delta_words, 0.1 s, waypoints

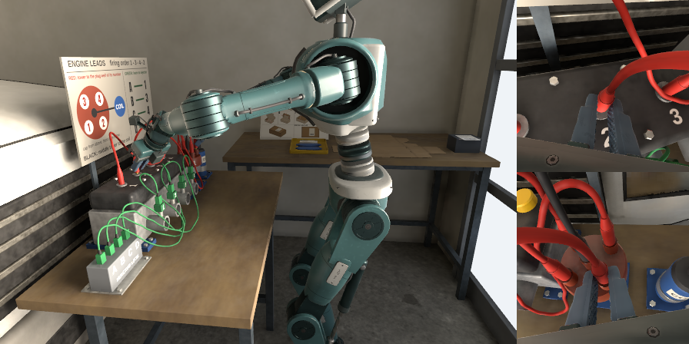R -261 325 1395, -70 71 -10, -16 -1 99, 14. L -385 309 1022, -60 70 39, 55 0 84, 13. Base. Camera 512, -1 31 95, 100 2 0

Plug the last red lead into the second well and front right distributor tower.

R left 1 down 12 near 1 tipright 1 close 14 L left 1 down 12 tipnear 1 tipright 1 close 13 B500500500
